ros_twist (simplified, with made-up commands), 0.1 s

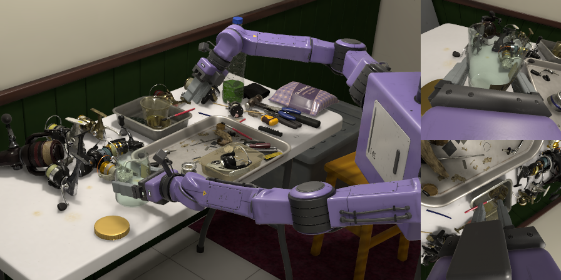R 469 -623 126, 53 1 -85, 70 55 45, 30. L 673 -244 80, 67 -70 -24, -72 -69 -1, 88. Camera 749 1263 998, -16 -87 -47, -99 15 4

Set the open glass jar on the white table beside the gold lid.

right_twist: {linear: {x: -0.057, y: -0.111, z: -0.061}, angular: {x: 1.15, y: -0.14, z: -1.67}}
right_gripper: {position: 0.030}
left_twist: {linear: {x: -0.004, y: 0.003, z: -0.033}, angular: {x: 0.00, y: 0.04, z: 0.02}}
left_gripper: {position: 0.078}
